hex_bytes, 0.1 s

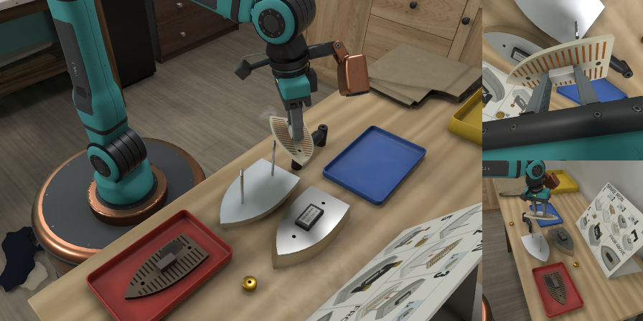R 102 499 640, 15 98 -10, -10 12 99, 35. Camera 668, -1 68 74, 100 1 0

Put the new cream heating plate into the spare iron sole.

88079178B82D788A02C9C
